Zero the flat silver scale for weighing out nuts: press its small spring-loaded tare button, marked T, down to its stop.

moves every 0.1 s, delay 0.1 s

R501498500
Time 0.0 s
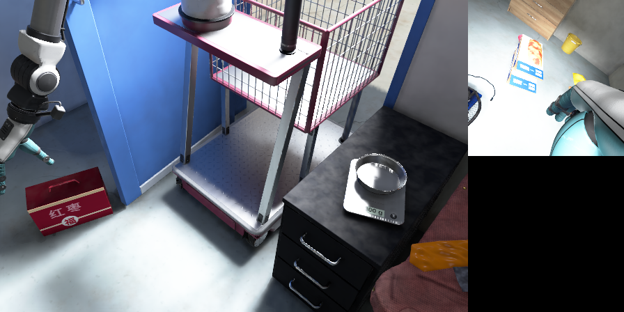C546 R381660394500600500431500427096t515488623i521606624m504606625r487607622e437532460

Rt507504501i500503499m500501500
Rt537527501i501509496m500509499r500504499
Rt558557487i503525486m500522495r499513495
Rt552583467i505531479m500539482r497528485
Rt513589453i505531475m500536479r495531480
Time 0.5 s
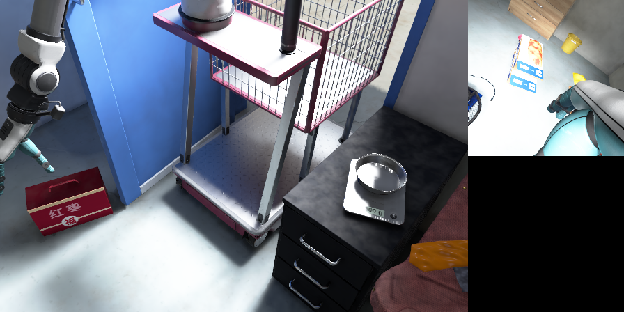C546 R381660394500600500431500428083t562523620i523620617m504621623r487615619e437532460

Rt487564462
Ri501503496m501507493r498509492
Rt489510495i498495505m501499501r500503497
Rt495495505i493472522m500477515r500490508
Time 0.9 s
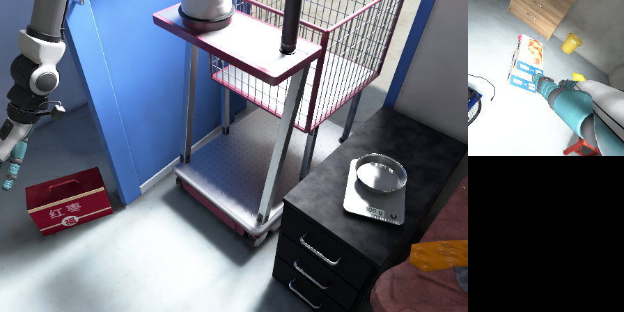C546 R381660394500600500431500428031t562600576i527641600m504651604r483641601e437532460

Rt492479512i491442527m499424516r502451520
Rt482465511i493423518m501403485r506410500
Rt470456501i497439506m502420458r507412462
Rt472463494r505447447
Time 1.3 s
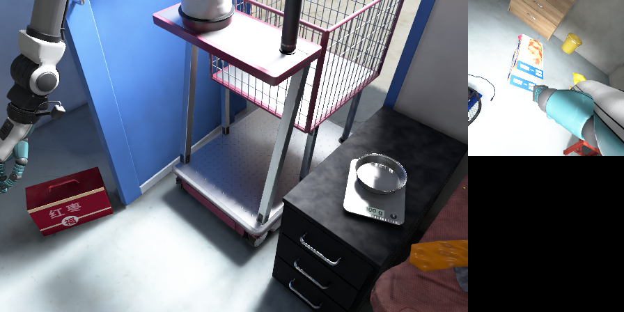C546 R381660394500600500431500427000t547577588i516574629m503563611r487572616e437532460

Ri500489498r502485463
Rt490489496i500496499m500498493
Ri500496499m500500495r500500496
R509500501500498500500t497498498
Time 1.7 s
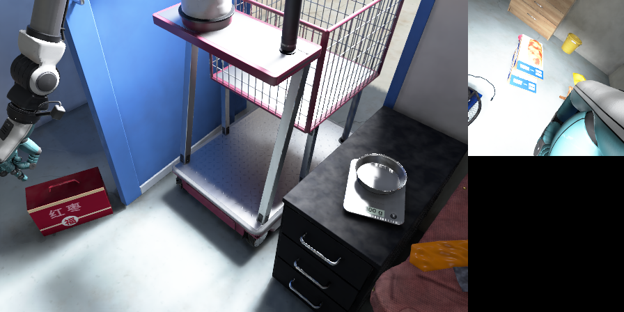C546 R381660394500600500431500427000t523546582i517552626m506543578r490540568e437532460

R523501502500495500500i500497499
R538502502500491500500i500498499
R548503502500489500500
R554504503500488500500
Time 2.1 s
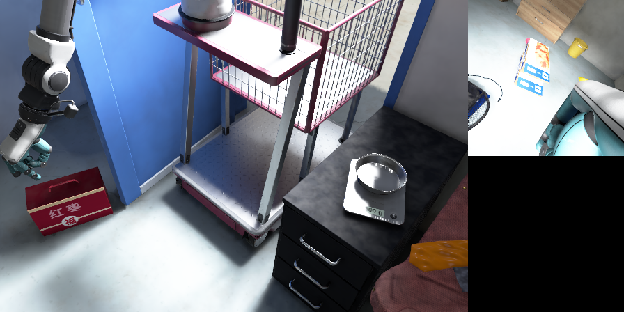C546 R392661395500600500438500421000t521544581i517548624m506544575r490540566e440529461

R557504503500487500500
R556504503500487500500
R557505503500487500500
R556505503500487500500
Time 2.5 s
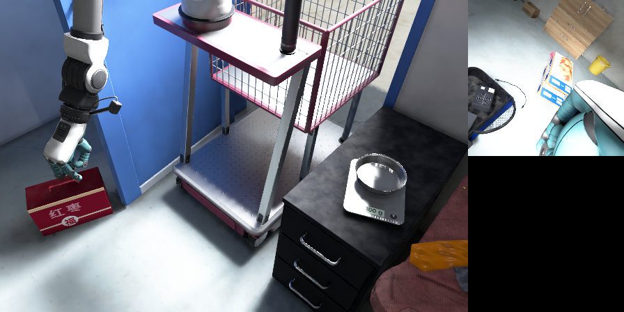C546 R413663396500600500452500412000t521544581i517548624m506544575r490540566e445527460

R555504503500487500500
R556505504500487499500
R555505503500487499500
R556505503500487500500
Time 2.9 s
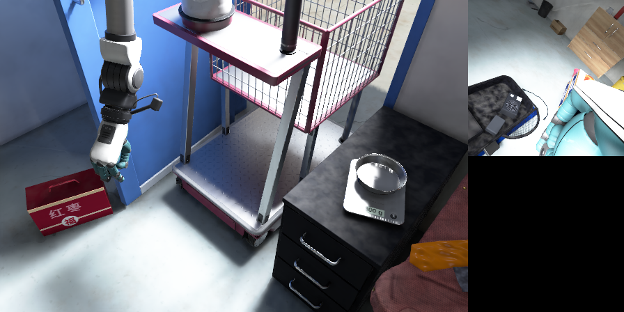C546 R436666398500600500469500405000t521544581i517548624m506544575r490540566e453525459

R557505503500487500500
R555505503500487500500
R557506504500486500500
R555506504500487499500
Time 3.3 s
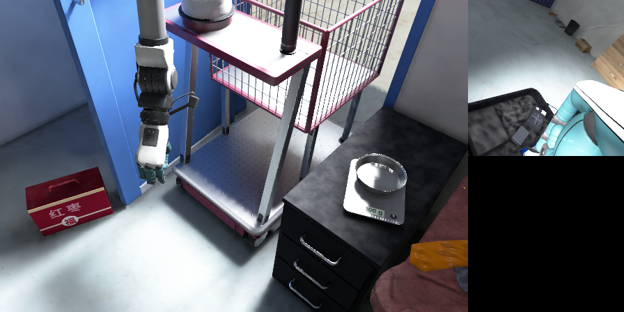C546 R460668399499600500489500401000t521544581i517548624m506544575r490540566e463526456

R555506503500487499500
R555506503500487500500
R556506503500487500500
R556506504500487500500
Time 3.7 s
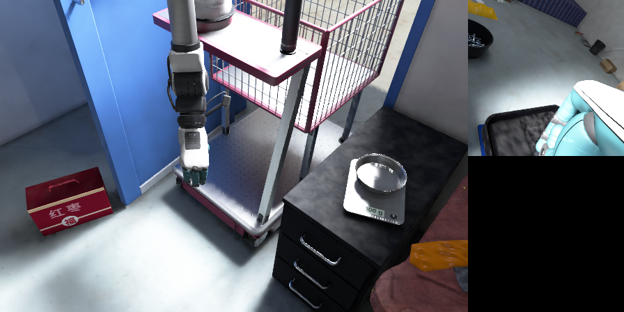C546 R483671400500600500508500400000t521544581i517548624m506544575r490540566e474528453

R555506504500487500500
R556506504500487500500
R555506503500487499500
R554506503500487499500
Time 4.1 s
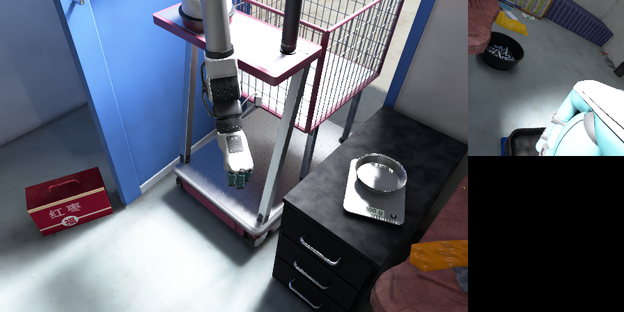C546 R510675402499600500530501404000t521544581i517548624m506544575r490540566e489532450

R554507504500488500500
R556507504500487500500
R554507503500487500500
R556508504500487500500
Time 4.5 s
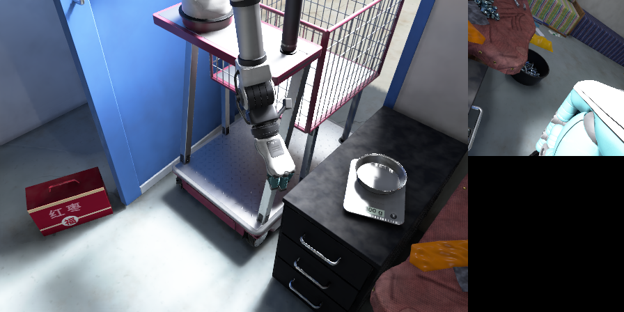C546 R533679404499600501547501412000t521544581i517548624m506544575r490540566e501537449

R556508504499487500500
R556508504499487499500
R555508503500487499500
R553509503500487500500
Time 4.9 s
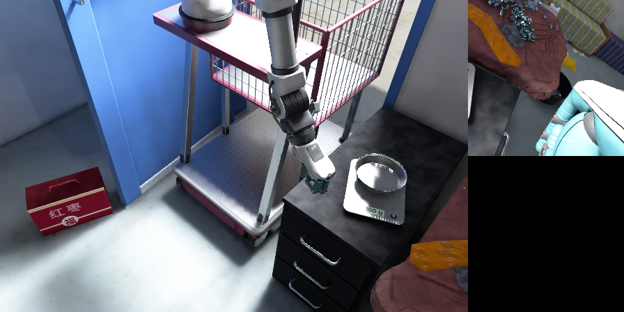C546 R554682405499600500561500421000t521544581i517548624m506544575r490540566e510542449

R553509504500487500500
R554510504500487499500
R554512504500487499500
R554513504499487499500
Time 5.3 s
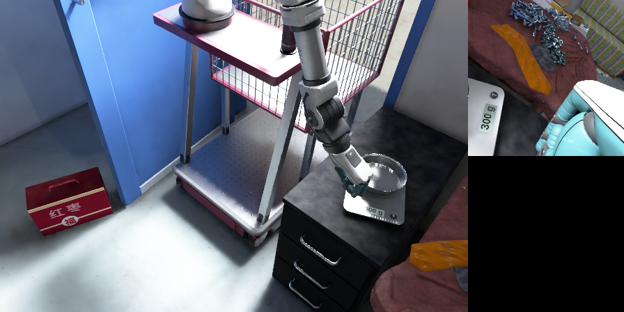C546 R580688406499600501577501436000t521544581i517548624m506544575r490540566e521554448

R553514503499488500500
R550516503500488500500
R546518503500488499500
R534519503499490499500
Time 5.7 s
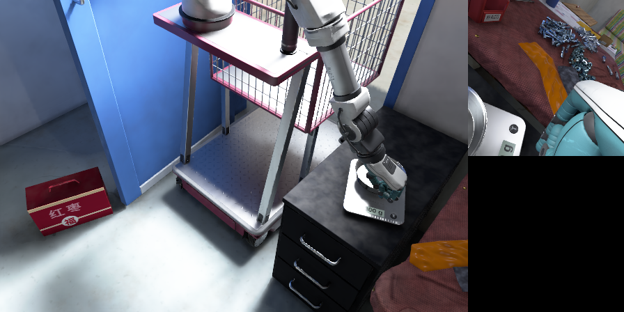C546 R600694408499600501586501450000t521544581i517548624m506544575r490540566e528564448

R522518502499493499500
R512513501500496499500
hold
hold
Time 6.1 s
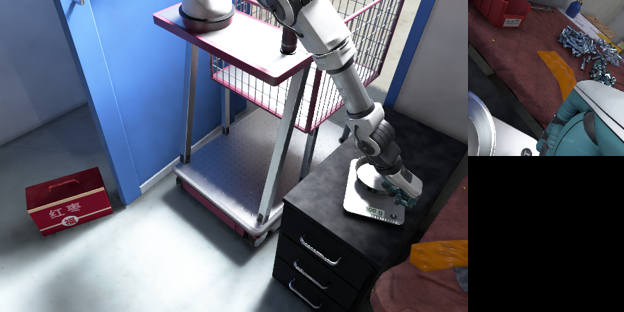C546 R611702408499600501592501460000t521544581i517548624m506544575r490540566e530578446

hold
hold
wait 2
R500497502
hold
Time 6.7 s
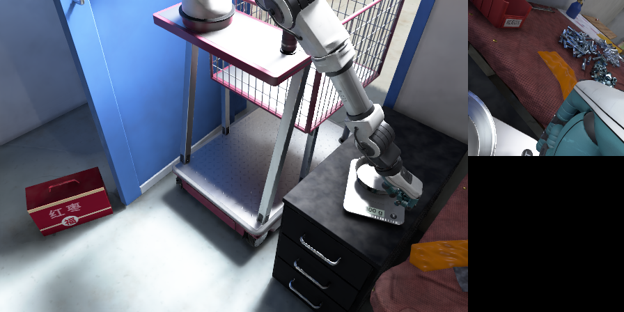C546 R611702408500600501592500460000t521544581i517548624m506544575r490540566e530578446

hold
R500500500
R502509498
R504519496
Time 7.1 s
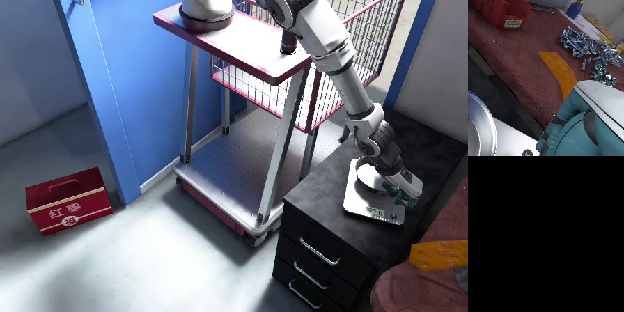C546 R611702408500600501592500460000t521544581i517548624m506544575r490540566e530579446

R504522497
R502517499
R501511501
R500507501499500500500
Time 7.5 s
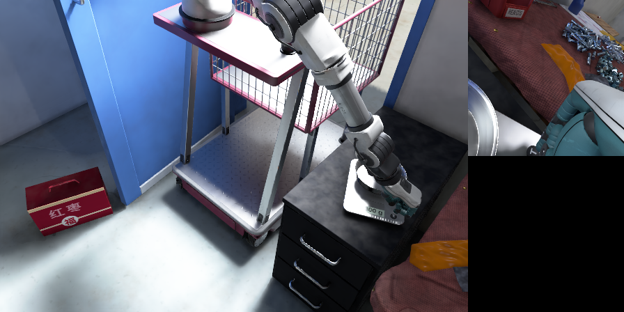C546 R612710407500600501592501460000t521544581i517548624m506544575r490540566e531587445

R500504501
R500504501
R500503501
R500504501i499503501
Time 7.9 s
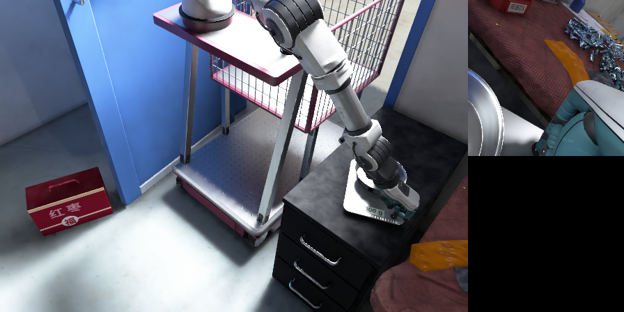C546 R613713407500600500592500460000t521544581i517548624m506544575r490540566e532590446

hold
Ri499503501
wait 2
R499490501i499504501
R499477502
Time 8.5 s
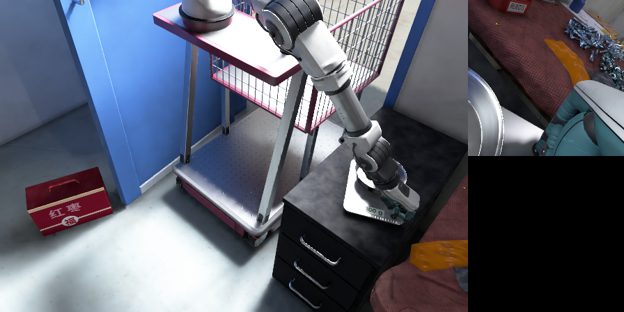C546 R613713407500600500592500460000t521544581i517547624m506544575r490540566e531589446

R500461501i500500501
R500451501i500499500
R500449500i500499500
R500451501i500498500
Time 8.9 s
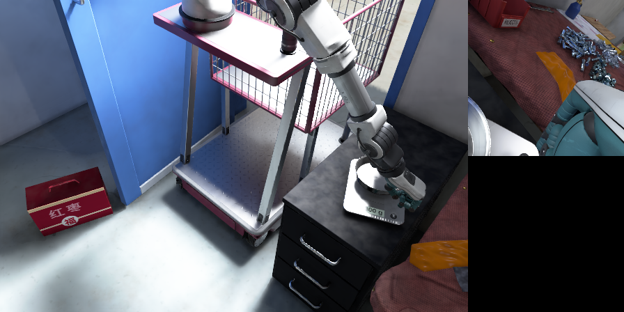C546 R613697407500600500592500460000t521544581i517549625m506544575r490540566e530572447

R500461501i500498499
R500471501i500499500
R500486501
R500493501i500502501
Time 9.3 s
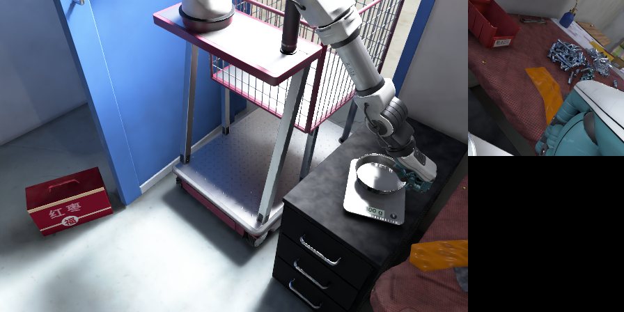C546 R612682407500600500592500460000t521544580i517546624m506544575r490540566e529562449

hold
hold
hold
Rt499500507i499508502m500500503r500500501
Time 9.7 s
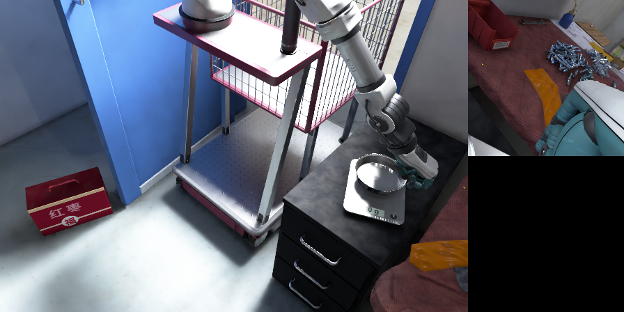C546 R612682407500600500592500460000t521544581i517548625m506544575r490540566e528562449

Rt498492529i499527504m499502520r500498513
Rt495467543i501544503m498522542r499507537
Rt495449535i502543499m498554545r497544554
Rt496453516i504532496m499553530r497561543
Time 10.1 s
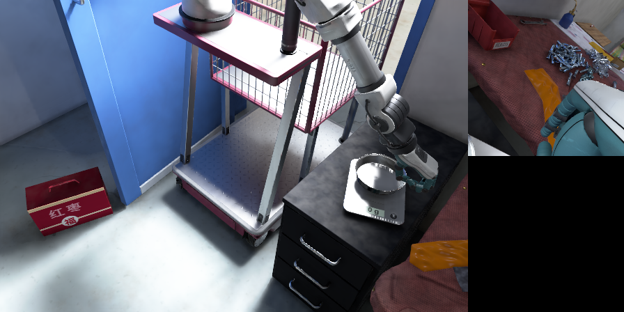C546 R612682407500600500592500460042t517518623i518588628m504563616r489547604e528562449

Rt498470501i503518496m500538510r499554519
Rm500519500
Rt500495499r500514497
hold
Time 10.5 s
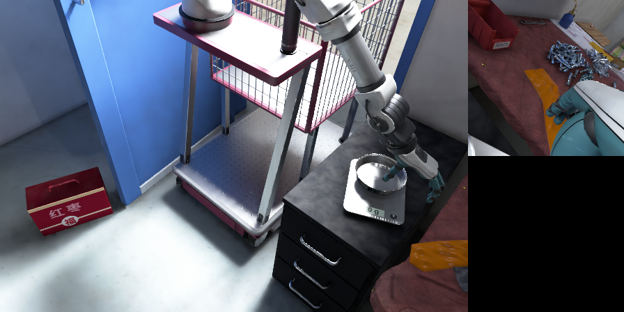C546 R612682407500600500592500460096t515489623i520604625m504604625r488601622e528562449

hold
Rr500502500
hold
hold
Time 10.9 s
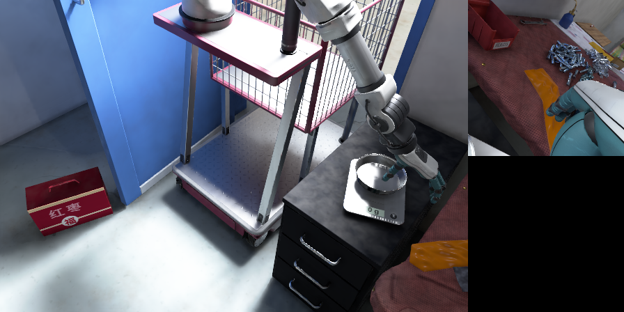C546 R612682407500600500592500460096t515488623i521604625m504606625r487607621e528562449

hold
hold
hold
hold
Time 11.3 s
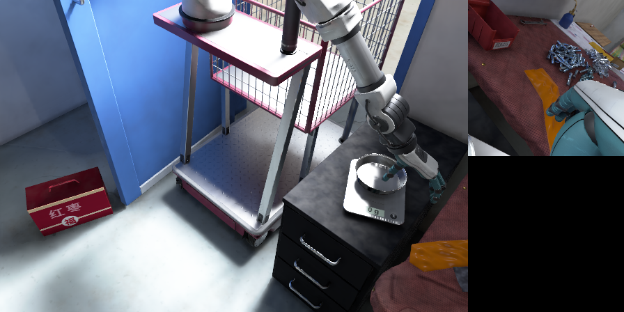C546 R612682407500600500592500460096t515488623i521604625m504606625r487607622e528562449

hold
hold
hold
hold
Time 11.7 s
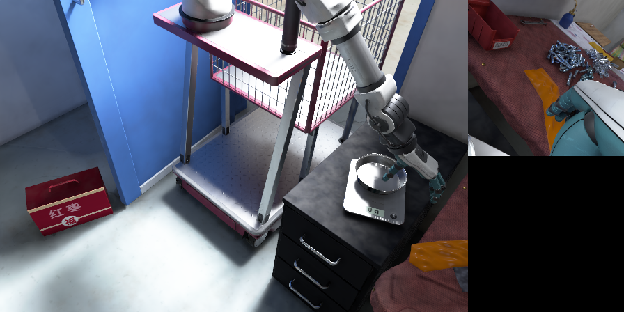C546 R612682407500600500592500460096t515488623i521604625m504606625r487607622e528562449

done
